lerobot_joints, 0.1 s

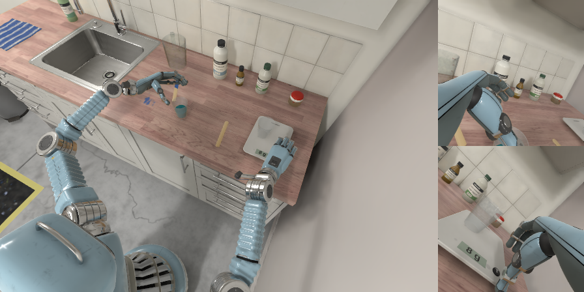R joints 98 13 -57 54 -139 36 -150, 758 241 55, 34 16 -93, 70 62 36, 75, tips 16 43 128, 25 134 127, 6 134 127, -11 136 122, -28 138 106. L joints -39 72 67 88 119 -40 27, 445 624 135, 59 -62 -52, -76 -65 -9, 108, tips 16 -26 126, 25 -152 127, 7 -152 127, -11 -153 122, -27 -154 104. Torso joints 247. Camera 382 -69 806, 19 48 -85, 95 -32 3
{"right_j1.pos": 98.4, "right_j2.pos": 13.5, "right_j3.pos": -57.2, "right_j4.pos": 53.6, "right_j5.pos": -138.5, "right_j6.pos": 36.1, "right_j7.pos": -150.0, "right_grip.pos": 69, "right_thumb_x.pos": 16.0, "right_thumb_y.pos": 43.0, "right_thumb_z.pos": 127.6, "right_index_x.pos": 24.8, "right_index_y.pos": 134.4, "right_index_z.pos": 127.3, "right_middle_x.pos": 6.4, "right_middle_y.pos": 134.4, "right_middle_z.pos": 127.2, "right_ring_x.pos": -11.3, "right_ring_y.pos": 136.0, "right_ring_z.pos": 122.4, "right_little_x.pos": -27.6, "right_little_y.pos": 138.1, "right_little_z.pos": 106.5, "left_j1.pos": -38.7, "left_j2.pos": 72.1, "left_j3.pos": 67.1, "left_j4.pos": 88.1, "left_j5.pos": 118.8, "left_j6.pos": -40.3, "left_j7.pos": 27.0, "left_grip.pos": 100, "left_thumb_x.pos": 15.9, "left_thumb_y.pos": -25.6, "left_thumb_z.pos": 126.5, "left_index_x.pos": 24.8, "left_index_y.pos": -152.1, "left_index_z.pos": 127.3, "left_middle_x.pos": 6.6, "left_middle_y.pos": -152.5, "left_middle_z.pos": 127.2, "left_ring_x.pos": -11.1, "left_ring_y.pos": -153.2, "left_ring_z.pos": 122.4, "left_little_x.pos": -27.3, "left_little_y.pos": -154.2, "left_little_z.pos": 104.4, "t1.pos": 247.0}

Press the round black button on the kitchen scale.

{"right_j1.pos": 98.1, "right_j2.pos": 13.3, "right_j3.pos": -57.3, "right_j4.pos": 53.1, "right_j5.pos": -138.8, "right_j6.pos": 35.6, "right_j7.pos": -149.7, "right_grip.pos": 69, "right_thumb_x.pos": 16.1, "right_thumb_y.pos": 43.6, "right_thumb_z.pos": 127.5, "right_index_x.pos": 24.8, "right_index_y.pos": 134.6, "right_index_z.pos": 127.3, "right_middle_x.pos": 6.4, "right_middle_y.pos": 134.5, "right_middle_z.pos": 127.2, "right_ring_x.pos": -11.3, "right_ring_y.pos": 136.5, "right_ring_z.pos": 122.4, "right_little_x.pos": -27.7, "right_little_y.pos": 138.1, "right_little_z.pos": 106.4, "left_j1.pos": -38.6, "left_j2.pos": 68.8, "left_j3.pos": 68.5, "left_j4.pos": 84.3, "left_j5.pos": 121.2, "left_j6.pos": -44.6, "left_j7.pos": 26.6, "left_grip.pos": 100, "left_thumb_x.pos": 15.8, "left_thumb_y.pos": -24.9, "left_thumb_z.pos": 126.3, "left_index_x.pos": 24.7, "left_index_y.pos": -152.1, "left_index_z.pos": 127.4, "left_middle_x.pos": 6.5, "left_middle_y.pos": -152.3, "left_middle_z.pos": 126.9, "left_ring_x.pos": -11.0, "left_ring_y.pos": -152.5, "left_ring_z.pos": 122.3, "left_little_x.pos": -27.2, "left_little_y.pos": -154.3, "left_little_z.pos": 104.4, "t1.pos": 248.2}
